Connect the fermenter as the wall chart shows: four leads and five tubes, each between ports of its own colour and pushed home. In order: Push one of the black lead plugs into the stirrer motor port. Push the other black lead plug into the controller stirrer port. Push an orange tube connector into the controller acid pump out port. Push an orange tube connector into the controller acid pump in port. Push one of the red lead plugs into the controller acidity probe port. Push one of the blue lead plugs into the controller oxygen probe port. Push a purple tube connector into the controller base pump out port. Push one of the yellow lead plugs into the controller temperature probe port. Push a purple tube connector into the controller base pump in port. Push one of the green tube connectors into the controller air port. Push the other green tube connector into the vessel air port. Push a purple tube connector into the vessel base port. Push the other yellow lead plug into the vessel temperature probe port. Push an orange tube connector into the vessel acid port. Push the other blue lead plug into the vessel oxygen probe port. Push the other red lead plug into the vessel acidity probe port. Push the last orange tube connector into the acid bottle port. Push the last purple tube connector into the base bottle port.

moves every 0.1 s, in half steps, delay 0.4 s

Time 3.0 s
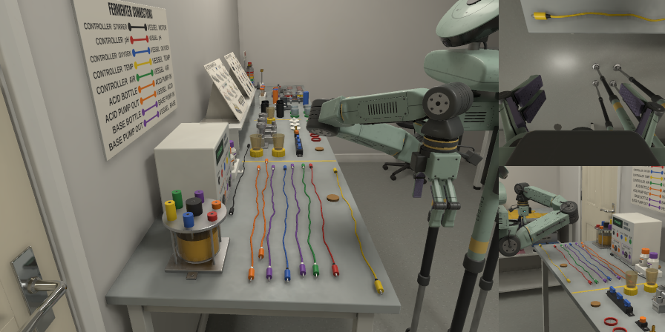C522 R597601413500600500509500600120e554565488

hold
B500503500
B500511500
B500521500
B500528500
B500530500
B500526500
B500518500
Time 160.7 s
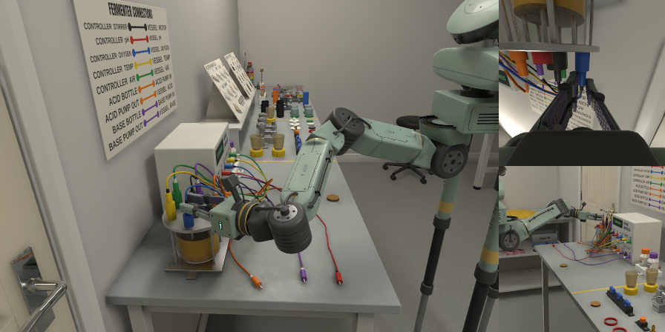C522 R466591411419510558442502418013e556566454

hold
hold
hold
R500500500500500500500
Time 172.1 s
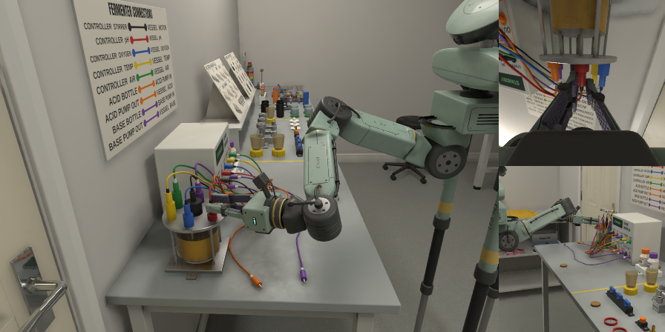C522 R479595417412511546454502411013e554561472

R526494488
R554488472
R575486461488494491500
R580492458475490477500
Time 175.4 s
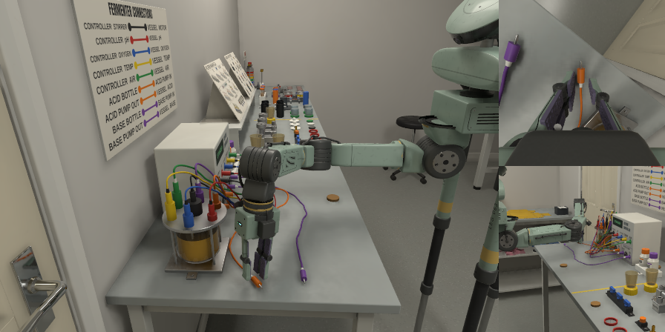C522 R499629401490599489414486450024e547592484

R500502500
hold
hold
R502498500
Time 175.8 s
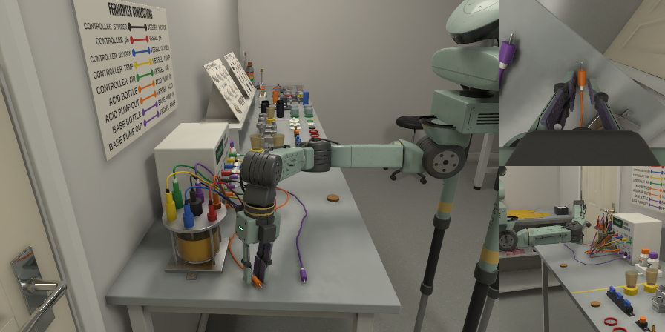C522 R499630401490599490414486450018e547593484

R511480498
R525458498502500499500
R555446493509500498500e503460497
R587448490515502499500e506434499
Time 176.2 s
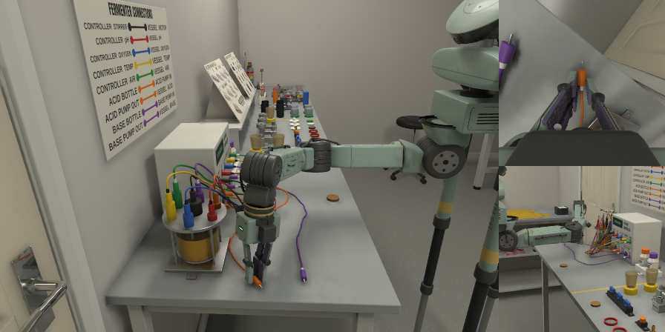C522 R499631401490599489414486450013e547593484

R605454490517502498500e511412498
R610456498517502496500e515406496
R607456518517500496500e519414507
R601458543519500496500e519436523
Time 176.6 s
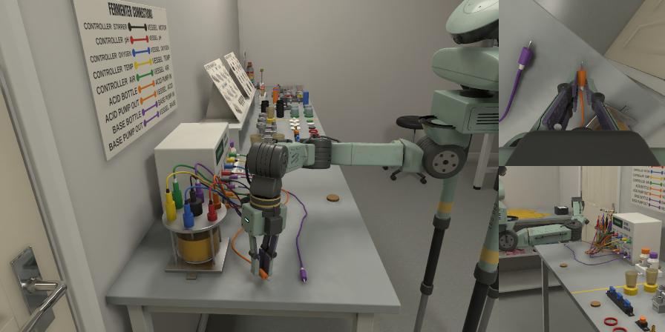C522 R504624401490599491414487450013e547589484

R585464576518498494500e517456547
R565470598518496494500e517472566
R543476613516492494500e520482579
R530480616516490494500e530474588
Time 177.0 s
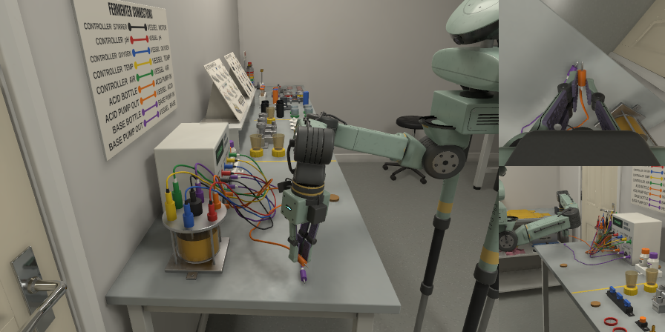C522 R526615400490599503414493450013e550571485

R523482619514488493500e542462590
R522482623514486495500e547468594
R522484623512484495500e547490596
R520484622512484495500e549500596
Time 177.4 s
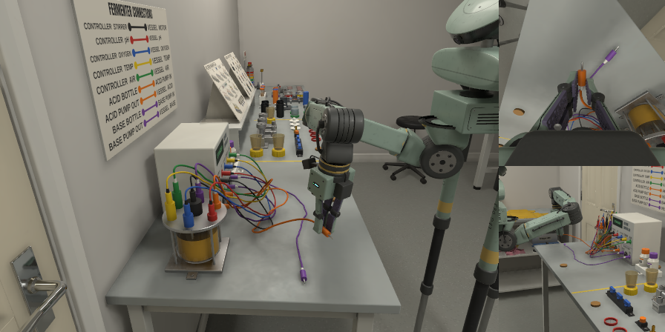C522 R540608418492599514415501447013e554564498

R520484622512482501500e571478597
R517484624514478512500e586472597
R512484622514476518500e588490595
R505482623515476522500e599496594
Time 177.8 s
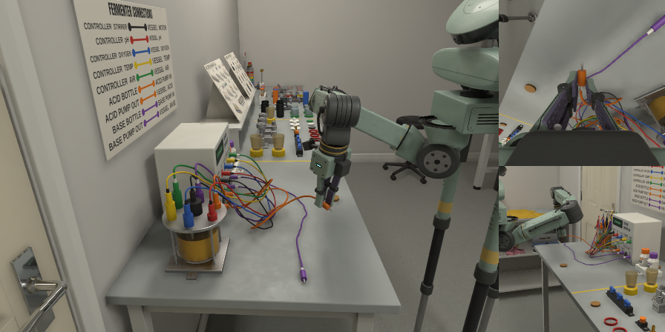C522 R545605442493597522421508439013e563559517

R494484620517476525500e611492586
R487484620520476529500e614508583
R477484620521476534500e612532581
R467486618520476536500e630528568
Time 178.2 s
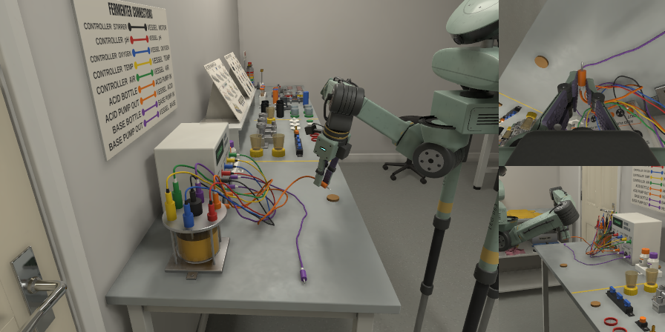C522 R548602467483594528431509429013e579557537

R458484613522478536500e634530559
R454482614524480539500e629550554
R451484610521482540500e615572544
R445484610520482544500e612596539
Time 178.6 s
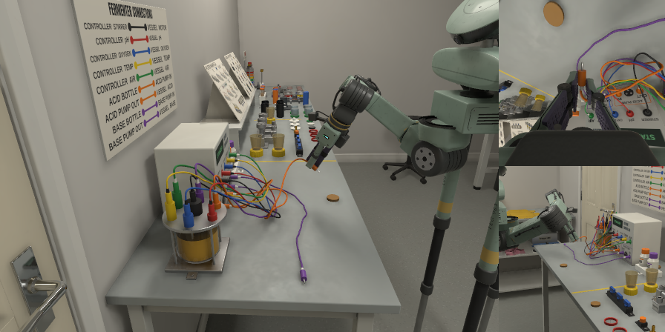C522 R546598492459584534443505418013e602559555

R439484607518484544500e591616530
R432482601516486545500
R420484592514488543500
R410484581512488542500
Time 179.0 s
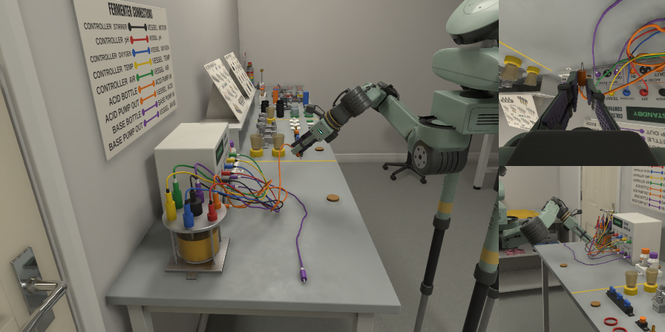C522 R536595518432562538455505411013e633574567

R397484561511488540500
R389488543508486535500
R381492531507486531500
R383500525506488526500
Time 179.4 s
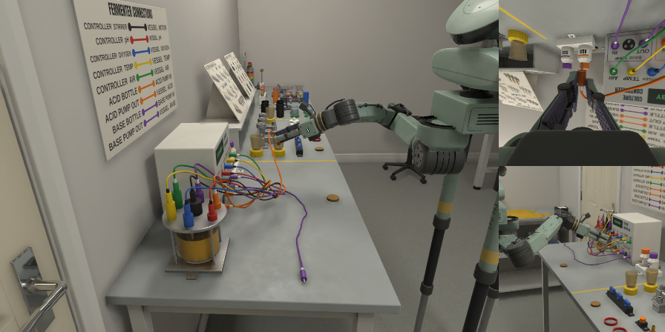C522 R523592536415538537462504408013e643590570

R394510522502492517500
R407520519500496508500
R426524515
R446524512
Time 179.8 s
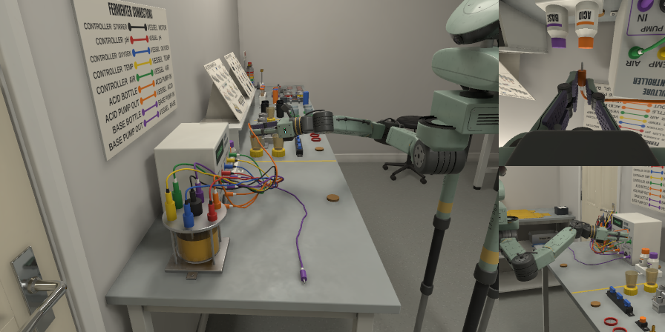C522 R499588547405512529471502404013e632607569

R469516507
R487508501
hold
hold
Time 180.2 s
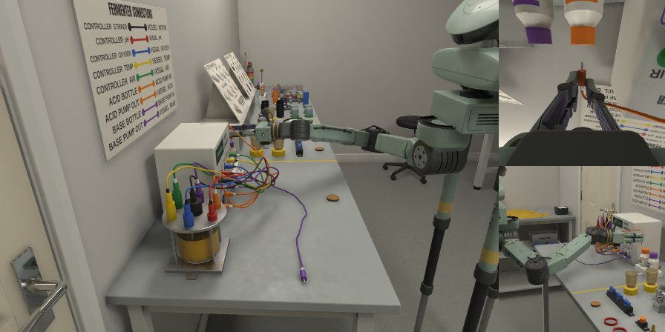C522 R483591551404506527473502404013e623610567

hold
R498504501
R498508501501500502500
R498510501
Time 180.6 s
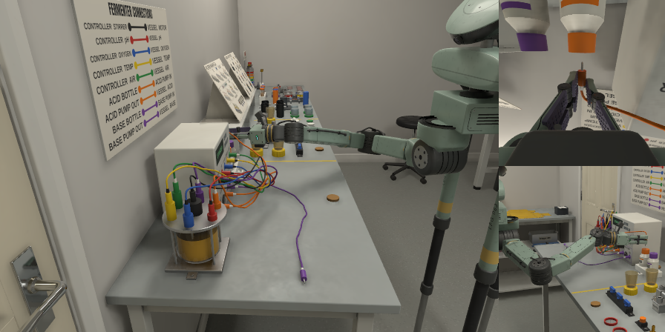C522 R479593551404506527473501404013e620611567

R498512501
R500512502
R500512500
R500512500
R500512500
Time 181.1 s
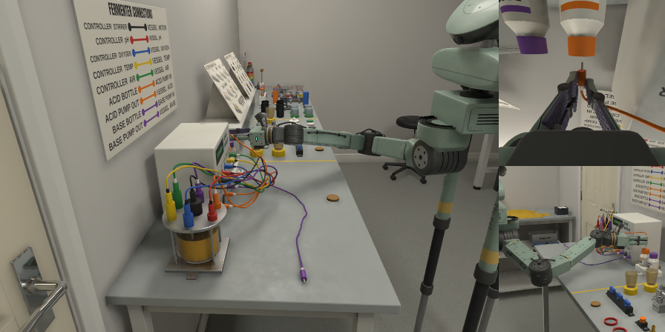C522 R479594551404505527473502404013e620613566

R500514500
R498514500
R498516500
R498518500
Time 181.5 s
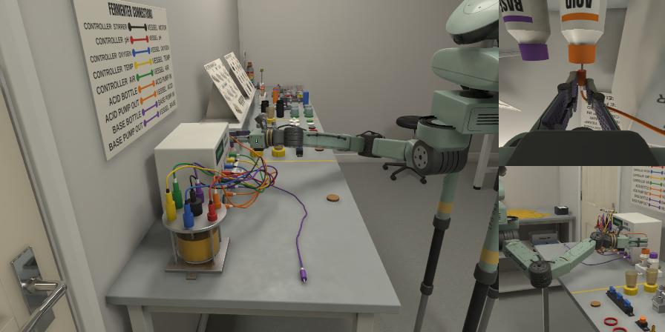C522 R479597551404505527473502404013e620615566

R498518500
R498522500
R498526500
R498528500
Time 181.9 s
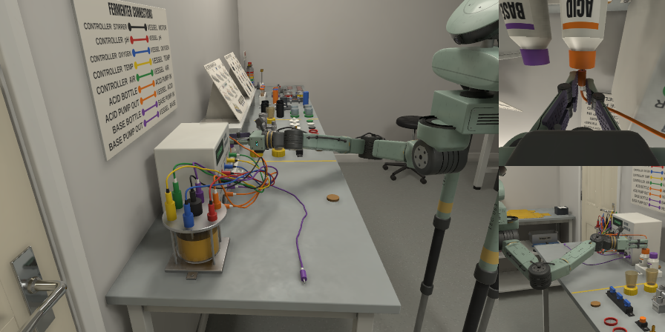C522 R479599552404504527473502404013e620617566

R498526500
R498530500
R498534500
R498504501499500498500
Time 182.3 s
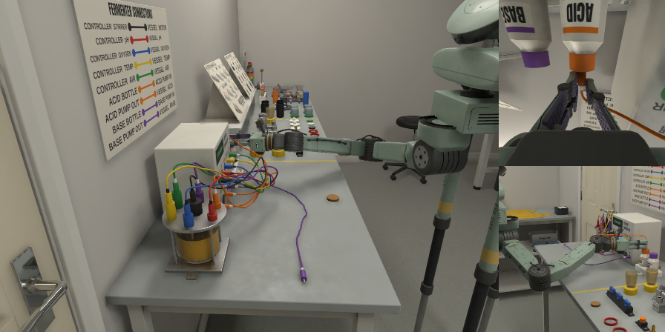C522 R479600552404503527473502404013e621619565

R498500500499500496500
hold
R498500500
hold
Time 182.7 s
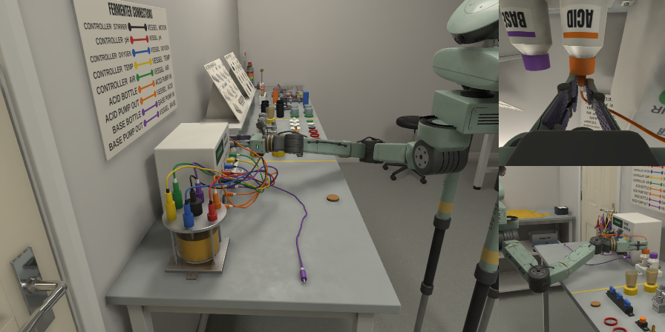C522 R479601552404502527473502404013e621621564

hold
R498502500499500498511
hold
R498502500499500498500
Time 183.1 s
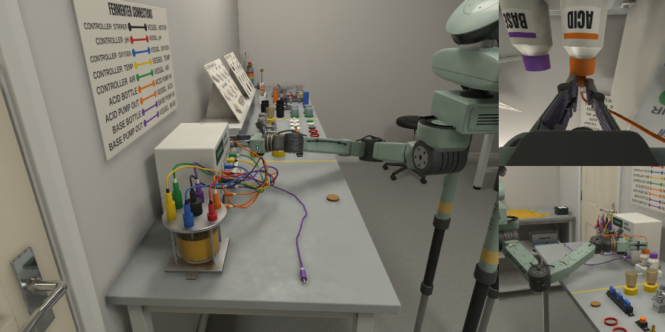C522 R479601552404503527473502404013e621619565

hold
R506500501
R532498493
R568492483499500498500
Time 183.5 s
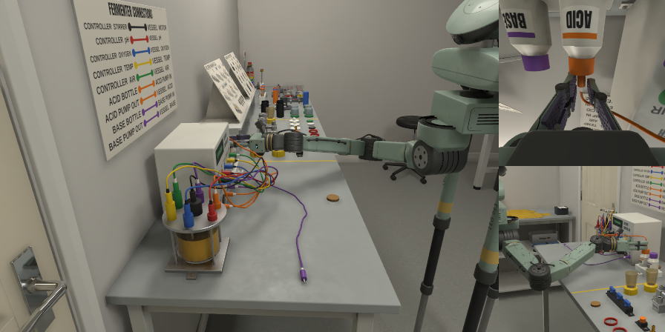C522 R479601551404505527473502404022e621618565

R601488473496498491500
R619488467495496480500
R623492460490496465500e596394519
R623494450485496453500e587360513
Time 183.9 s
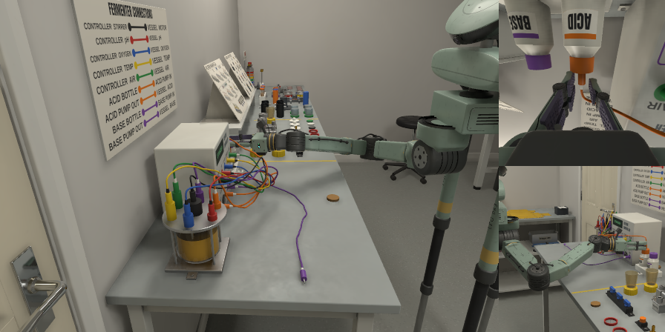C522 R483601550404506527473502404024e622618566

R616494429475496442500e558344500
R606494412466500436500
R589492402462504435500
R579492394458510434500
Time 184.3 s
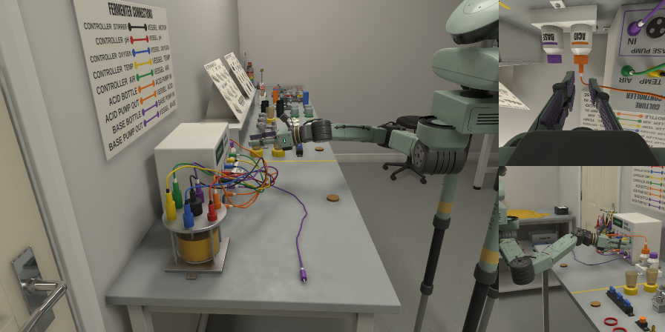C522 R506599543406523524475501403024e640607569

R568492389458516434500e427398478
R559492383458520434500
R547494374460528435500e371442473
R533498370464532436500e341480470
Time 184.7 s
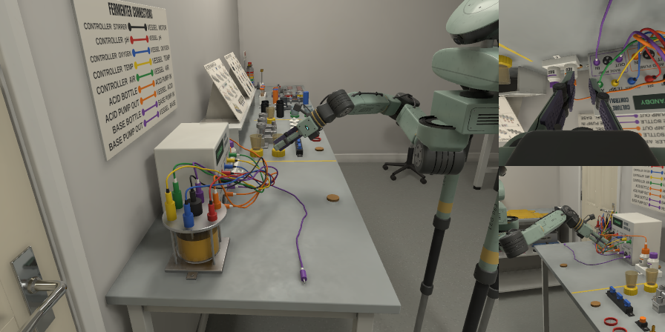C522 R529597523429569513470487406024e644573567

R518506365467538439500e338482455
R507510362473542442500e341492441
R495512361480544454500e358490431
R485516365488546466500e371506428
